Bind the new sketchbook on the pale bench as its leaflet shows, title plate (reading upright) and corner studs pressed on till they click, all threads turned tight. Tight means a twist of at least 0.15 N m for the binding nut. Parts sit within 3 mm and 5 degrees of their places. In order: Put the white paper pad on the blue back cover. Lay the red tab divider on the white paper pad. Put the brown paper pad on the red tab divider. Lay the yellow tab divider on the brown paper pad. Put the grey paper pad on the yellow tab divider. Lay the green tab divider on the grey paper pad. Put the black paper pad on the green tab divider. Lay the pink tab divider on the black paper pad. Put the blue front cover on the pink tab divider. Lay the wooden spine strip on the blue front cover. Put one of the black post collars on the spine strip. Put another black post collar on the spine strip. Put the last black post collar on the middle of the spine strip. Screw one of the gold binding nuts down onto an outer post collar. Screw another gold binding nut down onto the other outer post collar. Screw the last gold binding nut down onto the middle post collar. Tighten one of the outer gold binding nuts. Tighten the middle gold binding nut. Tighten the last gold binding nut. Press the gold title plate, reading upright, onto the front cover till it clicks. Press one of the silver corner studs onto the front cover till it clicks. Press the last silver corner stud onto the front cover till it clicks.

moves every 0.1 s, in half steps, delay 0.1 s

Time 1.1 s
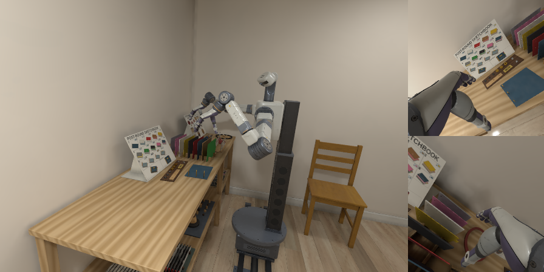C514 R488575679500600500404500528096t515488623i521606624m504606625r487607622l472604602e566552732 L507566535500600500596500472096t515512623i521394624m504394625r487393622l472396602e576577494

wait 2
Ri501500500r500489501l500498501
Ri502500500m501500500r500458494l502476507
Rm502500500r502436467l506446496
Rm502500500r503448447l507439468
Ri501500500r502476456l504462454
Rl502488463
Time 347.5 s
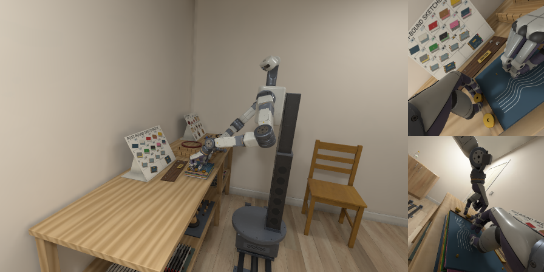C514 R507637582467575442463433435009t516537622i524561625m507561625r490540566l479539559e578583682 L495635554500600499588499453015t513471624i524440625m506441625r490459558l479460553e581559501

L500502498502566498500m500512495r500499499l500499499
R499528506 L498502498502566498500
L500504500500568498500
Rt498468504 L500504500500582498500t503479493r499499499l500499499
L500504500500602498500
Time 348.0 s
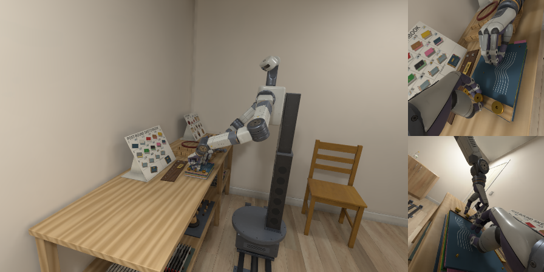C514 R506637582467574442463433435009t516538622i524561625m507561625r490540566l479539559e578583682 L494635554500600499549500413015t514471624i524439625m507441626r490458557l478459551e572555502

L500504498502616498500
Rt498469504 L500504498502622498500
L500502498500620498500
L500502498498622498500t503481494i498512496m499510496e411500570
L498502498498622498500t501491497i499505498m499504498
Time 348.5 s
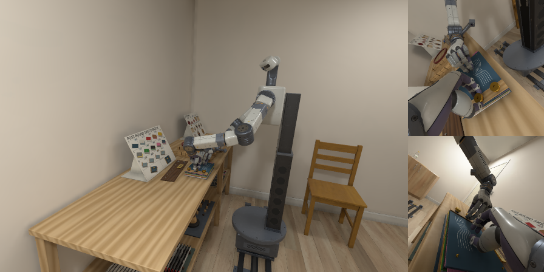C514 R507637582467574442463433435009t516538622i524561625m507561625r490540566l479539559e578583681 L495635555499600500458500409015t514471624i524440625m507441626r490457556l478458551e556565516

L497502496500620498500t500501500i500499500m500499500
L497502496500586498500t500502500i500497500m500497500
L495502497500542498500t500504500i500496500m501496500
Lt500504500i500495500m500492500r500502502l500501501
Rt498470504 Lt500502500m500492499r500502506l501502505
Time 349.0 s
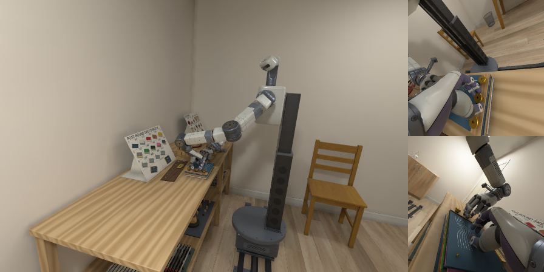C514 R507637582467574442463433435009t516538622i524561625m507561625r490540566l479539559e578583681 L495635554500600500406500467021t515473624i524436626m507438626r490457556l478458551e543564528

L498504500t500499500r500500505l500502504
L498504500500486500500i499500500m500499500r500500503l501502504
L498504500500446500500m500502500r500500502l501501504
Rt498470505 L498504498500406500500r500500502l501501504
L498502498500384500500r500500502l500500503e563496434
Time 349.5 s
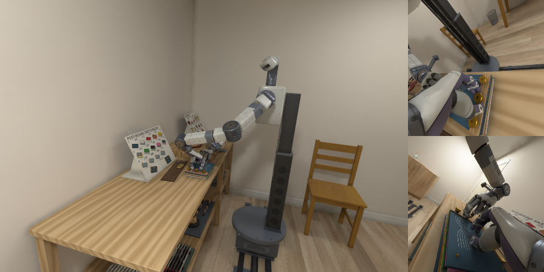C514 R507637582467574442463433435008t516538621i524561625m507561625r490540566l479539559e578583681 L495635555500600500411500455027t515474624i524433626m507431625r490459562l478461556e544564527

L496502499500380500500r500500502
L496502499502378502500r500500502
L496502499502376502500
Rt498468504 L495500497502376502500r500500501
Rt498467504 L496500499502384500500r500501501e564444438
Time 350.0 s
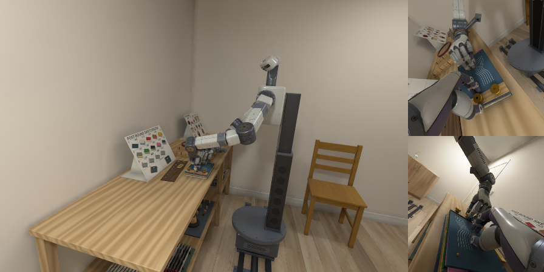C514 R507637582467575442463433435008t516539622i524561625m507561625r490540566l479539559e578583682 L495635554500600499489499401026t515474624i523433626m507433625r490459565l478461559e562561510

L496500499502406502500
Rt498466503 L496502501500424502500
L496504501500434502500
Rt498465503 L498504500502436500500e516480486
L498502502502438500500e532514495
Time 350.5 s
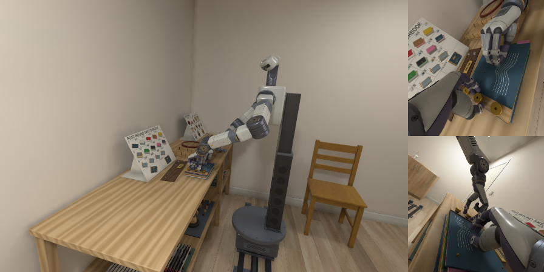C514 R507637582467574442463433435008t516538622i524561625m507561625r490540566l479539559e578583681 L495635554500600499562499422026t515474624i523433626m507433625r490460566l478461559e571549500

Rt498466504 L499502504502438500500e549550505
L496502501500438500500e561578519
Rt498467504 L495504497500428500500
L493502495500408500500
L495502495498390500500
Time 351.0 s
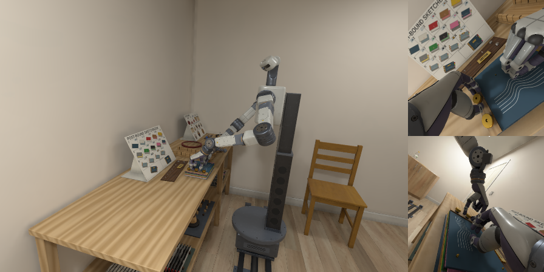C514 R507637582467574442463433435009t516538622i524561625m507561625r490540566l479539559e578583681 L495635555500600500594500465026t515474624i523433626m507433625r490460566l478461559e583562502

L495502497498382500500
Rt498468504 L494502501498380500500
L494504501500378500500
L494502503500378498500t500495500i500506500m500505500e456576640
L496504503498380498500
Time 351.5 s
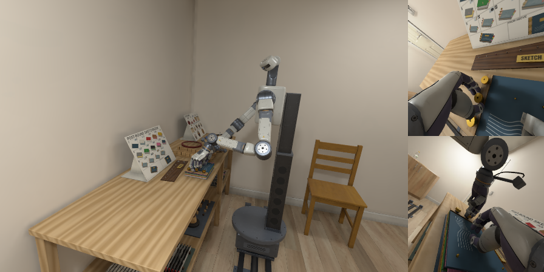C514 R507637582467574442463433435009t516538622i524561625m507561625r490540566l479539559e578583681 L495635554499600501581500558026t515474624i523433626m507433625r490460566l478461559e590592530

L494502503498380498500t501500500i500506500m500505500
L494504503498380498500i500502500m500505500e417516621
Rt499469504 L495502505500420498500m500505500
L494502503500506498500t501500500m500505500
L494502501500582498500t501491498i500506498m499504498l501500500
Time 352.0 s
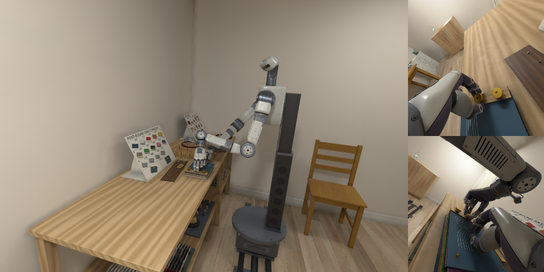C514 R507637582467574442463433435009t516538622i524561625m507561625r490540566l479539559e578583681 L495635554499600500500500600020t515474624i524438626m507439626r490460566l478461559e575600559

Rt498469505 L496502503500618498500t501483496i499510497m499508496r500500497l501499498e568480383
L496502503500622498500t501481495
Rt499470505 L496502503500622498500i498510497r500500497l501500497
L494502503502622500500t501482494i498512496m500508496r500500497l501500498e540426363
Rt498469504 L496502503502622500500t501480493i498513495m500510495l500500498
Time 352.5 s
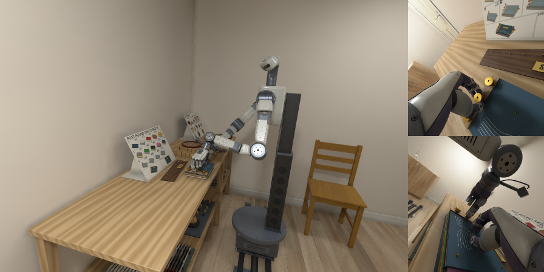C514 R507637582467575442463433435008t516538622i524561625m507561625r490540566l479539559e578583681 L495635554500600499575500566016t515471624i524439626m506440625r490460563l479460557e588594534

Rt498468504 L496502503502620500500t502482494m500509495r500500497l500500498
L497502505502618500500t502485495i498511496m500508496l500500498
Rt498467504 L499502504504610499500t503482495i497512496m499510496r500499497l500499498
L498502502504590499500t504479493m499510495l500499498
Rt498466503 L498502500502574498500i497512496r500499498l500499498
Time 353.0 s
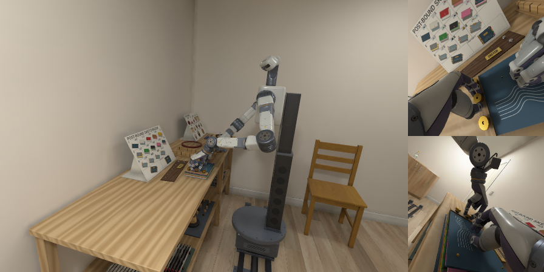C514 R507637582467575442463433435008t516539622i524561625m507561625r490540566l479539559e578583682 L495635554500600499596500472016t513471624i524440625m506440625r490460559l479460554e585566504

L498502500502566498500t505479493r500499498l500499498
Rt498465503 L498502498502564498500m500510496
L498502498502564500500
L498502498500564500500i498514495r500499499
L498502500500566498500t502482494i498513495m500508496
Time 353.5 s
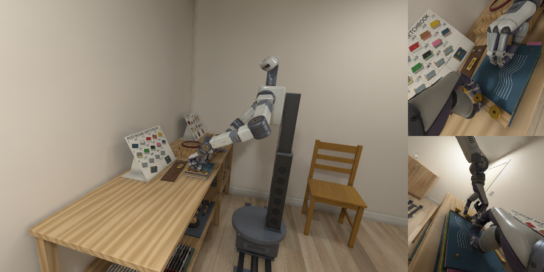C514 R507637582467574442463433435009t516538621i524561625m507561625r490540566l479539559e578583681 L495635554500600499564500423016t516470624i524439626m506440625r490459556l478458551e572551500

Rt498467504 L498502498500584498500t502479493i497514495m500509496r499498499
L498502498500604498500t502482494i497513495m500508496
L498502498502618500500t502483495i498512496m500507497
Rt498468504 L498502498500622500500t501486496i499511496m500505498
L498502498500622498500e412516572
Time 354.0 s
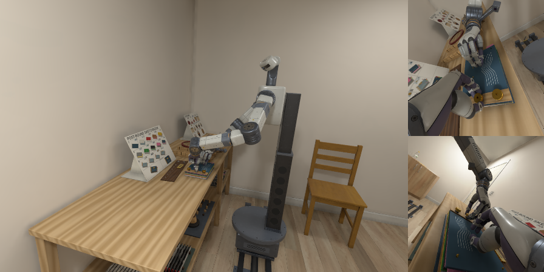C514 R507637582467574442463433435009t516538622i524561625m507561625r490540566l479539559e578583681 L495635554500600500494500400016t516471624i524439626m506441625r489457556l478458551e563562510

L498502498498622498500t501487497i498509497
L498502498498620498500t500495499i499503499m500502499e423494566
Rt498469504 L498502498498616500500t500501500i500499500m500499500
L495502497500580498500t500502500i500497500m500497500
L495502497500538498500t500504500i500496500m500496500
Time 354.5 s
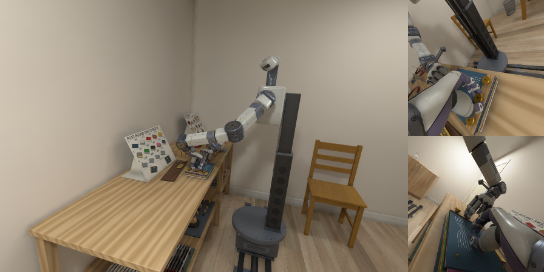C514 R507637582467574442463433435009t516538621i524561625m507561625r490540566l479539559e578583681 L495635555499600500412499452018t516472624i524438626m506440625r489457556l478458551e544563526

Rt498470505 L497504496
Lt500500499m500498500
Lt500499500i500497500m500497500r500501501l500500501
Li500498500r500502504l501502503
L496504499r500501503l501503504
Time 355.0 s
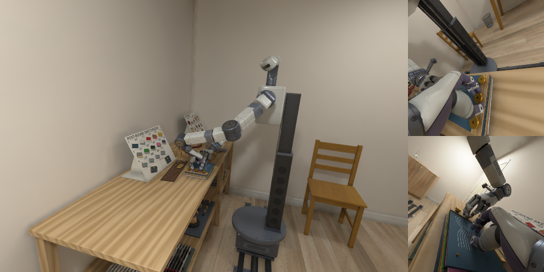C514 R507637582467575442463433435008t516539622i524561625m507561625r490540566l479539559e578583681 L495635554500600500405500468024t516474624i524434626m506435625r489457556l478458551e542563528

Rt498468504 L496504499500478500500t499499500m500499500r500502506l500501503
L498504498500436500500i499501500r500500504l500500502
Rt498467504 L498504498500400500500r500500503l501500502
L497502496500382500500r500500502l501500502
Rt497466503 L498502498500380500500r500500502e576486424
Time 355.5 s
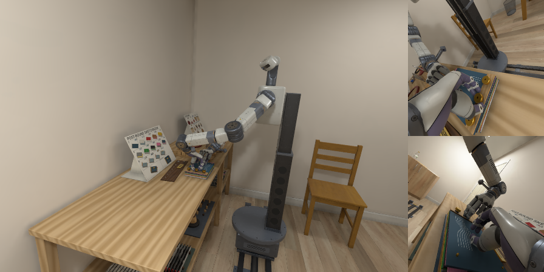C514 R507637582467574442463433435008t516539622i524561625m507561625r490540566l479539559e578583681 L495635555500600499423499436025t515474624i524433626m506433625r490459562l478460556e547564523

L498502498502380500500r500500502l500500502
Rt497465503 L496502499502378502500r500500502
L496502499502380502500l500500502
L496500499500390502500r500501501
L496500501502408502500l501500501
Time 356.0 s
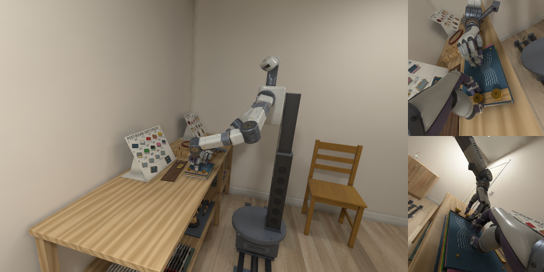C514 R507637582467574442463433435009t515537622i524561625m507561625r490540566l479539559e578583681 L495635554500600499514499401025t515473624i523433626m506433625r490459565l478461559e565558506

Rt498467504 L496500501502428502500
L498504500502438500500
L498504500500442500500e508478489
L498502502500442500500e523506495
L499502504502442500500e545546503
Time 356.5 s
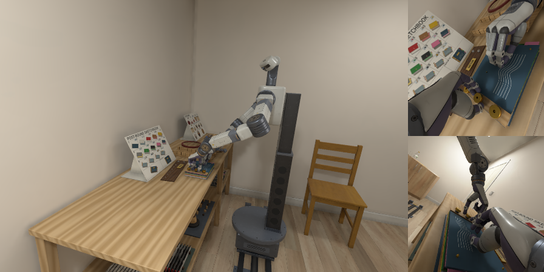C514 R507637582467574442463433435009t515538622i524561625m507561625r490540566l479539559e578583681 L495635554500600499570499429025t515473624i523433626m506433625r490460566l479461559e571548499

Rt498468504 L496504501502440500500e563580517
L495504497500432500500
L495504495498412500500e576628564
Rt499468504 L495504495498392500500
L495502497500380500500
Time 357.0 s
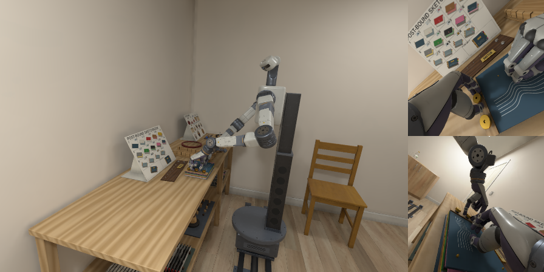C514 R507637582467574442463433435009t515538622i524561625m507561625r490540566l479539559e578583681 L495635555500600500597500477025t515473624i523433626m506433625r490460566l479461559e585566504

Rt499469504 L494500499500378500500
L494502501498378498500e480600636
L494504503498380498500t500496500i500507499m500505500
L494504503498380498500
L496504503500380498500t500501500i500506500m500505500e430538632
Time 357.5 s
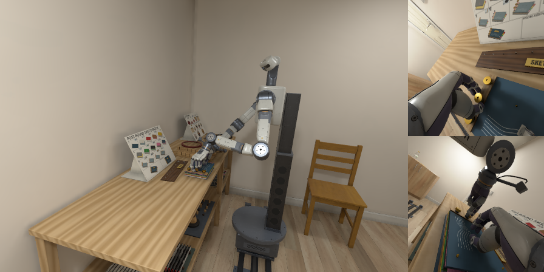C514 R507637582467574442463433435009t516538622i524561625m507561625r490540566l479539559e578583681 L495635554500600501570500571024t515473624i523435626m506434625r490460566l479461559e588594535

Rt499470505 L494502503500380498500i500499500m500505500
L497502505500394498500m500505500
L495502507498434498500m500505500
Lt501490498i499506499m500505498
Rt498468504 Lt503477493i498513496m499511494r500500497l500500498
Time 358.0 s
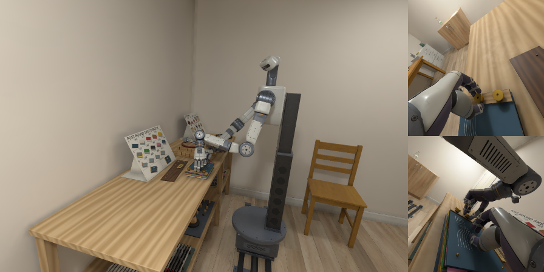C514 R507637582467574442463433435008t516539622i524561625m507561625r490540566l479539559e578583681 L495635554499600500489500599021t514474624i524437625m506439627r490460566l479461559e573600562

L494502503502502498500t504466486i497519493m499517490
Rt498467504 Lt503470489i498516494m499515492r500500497l501500497
Rt498466504 L494502501502534498500t502476492i498514495m500512494r500500497
L492502499500578500500t502473490i498516494m499513493l501499498e549500424
Rt497465503 L494502499500610500500t503472489i497517494m500514493r500500497l500500498e569490389
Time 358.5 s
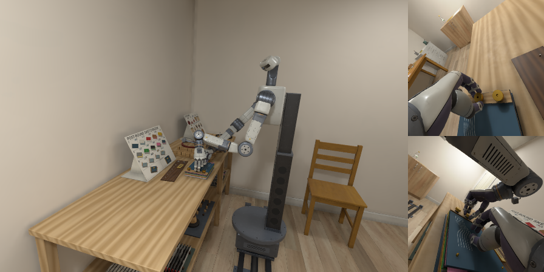C514 R507637582467574442463433435008t516539622i524561625m507561625r490540566l479539559e578583681 L495635554500600500493500600015t515470624i524439625m506441625r490460562l479461557e574600561

L494502501500620500500t504473489i497515494m500513493l500500498
Rt497464503 L494502501502620500500t504477492i497513495m500511495r500499497l500500498
L494502503502620500500r500499497l500499498e551440365
L494502503502622500500l500499498
L496502503500620500500m500511495r500499498l500499498
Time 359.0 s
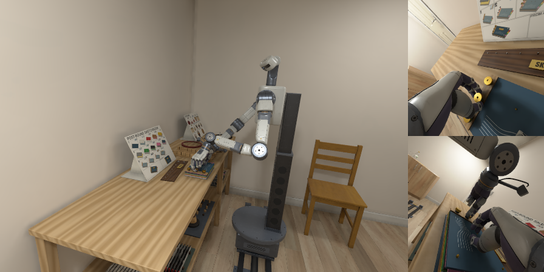C514 R507637582467574442463433435009t515537622i524561625m507561625r490540566l479539559e578583681 L495635554500600500579500561014t514470624i525440625m505441625r490459558l478460553e589593532

Rt498465503 L496502503502598500500
L496502503502566500500t505475490i496514494m500512494r500499499l500499499
L496502503502546500500t506471488i496516493m500514493r500499499
L498502502502540500500t506468486i496518493m500516492r500498499
Rt498466504 L498502502502538500500i497519492
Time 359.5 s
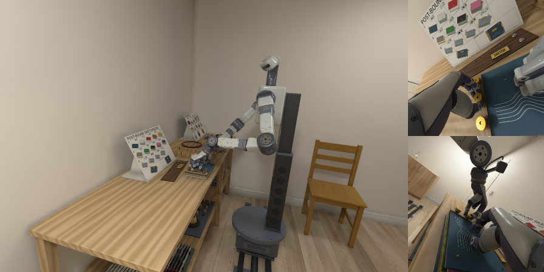C514 R507637582467574442463433435009t515537622i524561625m507561625r490540566l479539559e578583681 L495635554500600499600500492014t514470624i524439625m506441625r490458556l478458551e589573509

L499502504502538498500i496519492
Rt499467504 L499502506502542498500
L499504506502554498500
L501504504502560498500
L500504502502564498500t508467486
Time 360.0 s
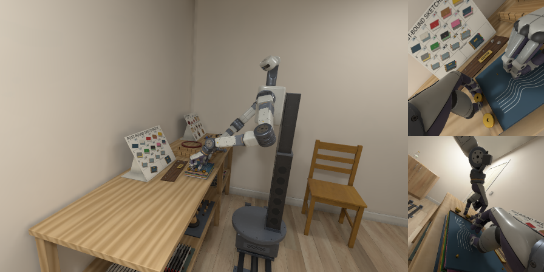C514 R507637582467575442463433435009t516537622i524561625m507561625r490540566l479539559e578583682 L495635554500600499590500456014t512470624i524440625m507440625r490457556l478458551e580559501

Rt499468504 L500504500500562498500
L500504500500562498500
Rt498468504 L500504502502562498500
L500504502502568498500
L500504502502586498500
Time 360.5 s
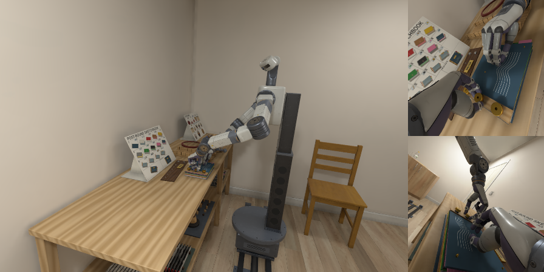C514 R507637582467574442463433435009t516538622i524561625m507561625r490540566l479539559e578583681 L494635554500600499555499417015t515470624i524439625m507441625r490457556l478458551e571552501

L500504502500606498500
L502504502500618498500
L502504500500622498500t506467485m498515493
L500504500500622498500e412516572
L500504498500622498500t504474490i498515495m499511495
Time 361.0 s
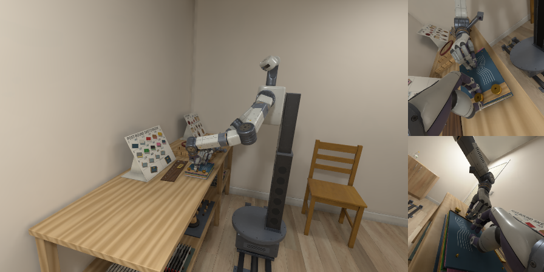C514 R507637582467574442463433435009t516538622i524561625m507561625r490540566l479539559e578583681 L495635554499600500472500404015t515470624i524439625m507441625r490457556l478458551e559563513

L500504498498622498500t501491498i499505499m500503499
Rt497468504 L500502498498614498500t499501500i500499500m501498500e440494557
L497502496498574498500t499503500i499497500m501496500
L497504496500532498500t499504500i500495500m501494500
L497504496i500495500m501492500r500502504l501502502
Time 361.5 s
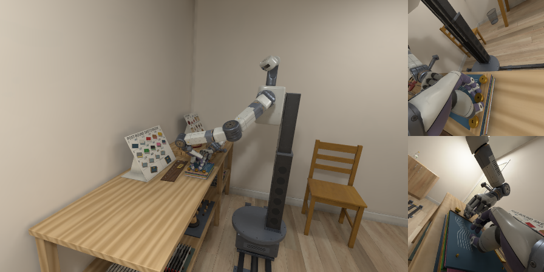C514 R507637582467574442463433435009t516538622i524561625m507561625r490540566l479539559e578583681 L495635555499600500406499465019t516473624i524437626m507439625r490457556l478458551e543563527

Lt499501500i500497500m500493500l500501503
Lm499497500r500502507l501502506
Lt500499500m499500500r500500504
Lt500499500r500500502l500500503
L496502501500474500500m500501500r500500502l500500502
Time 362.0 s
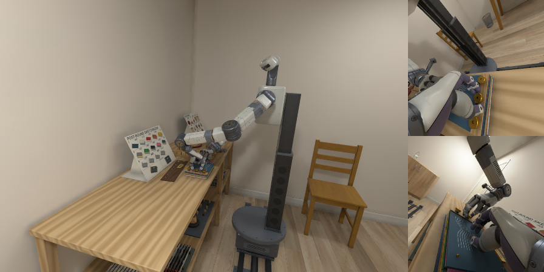C514 R507637582467574442463433435009t516538622i524561625m507561625r490540566l479539559e578583681 L495635554500600500405500468027t515474624i524433626m506432625r490459562l479461556e542563528

L496504501500432500500l500500502
L496504499500396500500
L497504496500382500500r500500502
L498502498502378500500e578486424
L496502499502378500500
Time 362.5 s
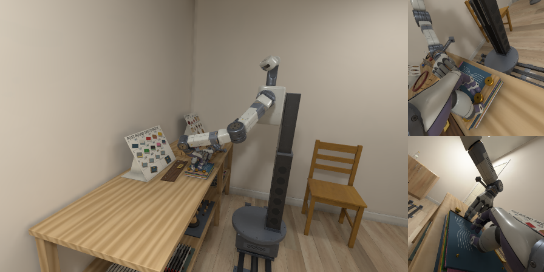C514 R507637582467574442463433435009t516538622i524561625m507561625r490540566l479539559e578583681 L495635555500600499439499421026t515474624i524433626m506433625r490459564l478461559e550564520

L496500499502378502500r500501501
L496502499500380502500
L496502499500392502500
Rt498469504 L496502501502414502500
L496502501502430502500
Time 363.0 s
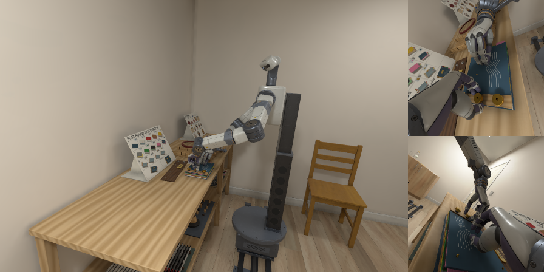C514 R507637582467574442463433435009t515538622i524561625m507561625r490540566l479539559e578583681 L495635554501600499534499406026t515474624i524433626m506433625r490460566l478460559e568555503

L498502500502438500500
L498502500502440500500e510476486
L498502502502442500500e525510494
L497504505502442500500e547552505
L496504501500440500500e563584519
